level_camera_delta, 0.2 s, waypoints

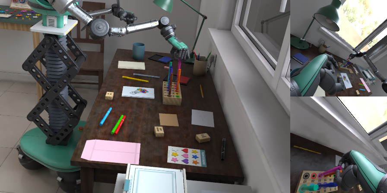R 225 593 1612, 2 99 -14, 87 -9 -48, 2, tips 18 34 106, 19 57 108, 6 45 63, -10 42 56, -22 42 51. L -71 506 2081, -6 17 -98, -100 0 6, 14, tips 17 -26 107, 18 -67 108, 6 -44 74, -10 -40 66, -22 -39 59. Base. Camera 780, 3 44 90, 100 -8 0

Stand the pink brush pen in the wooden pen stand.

R499503496500500500498t501508496i501491495m500500500r500499500l500500500 L500500500500500500499t500500500i500500500m500500500r500500500l500500500 B500500500
